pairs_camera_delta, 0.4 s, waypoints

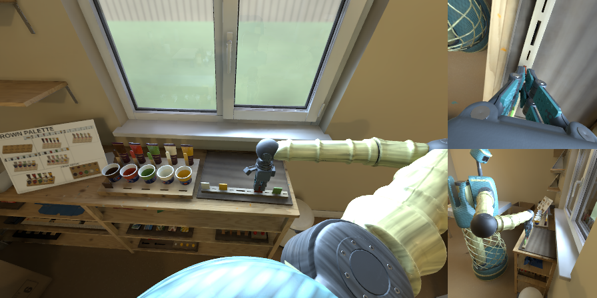R 167 176 801, 0 75 67, 9 -66 74, 4. Base. Head -37 42. Camera 741, 0 -74 -67

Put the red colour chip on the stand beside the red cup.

position x=+0 y=-9 z=-8 grip=-4 | base forward=+0 left=+0 turn_left=+0.0
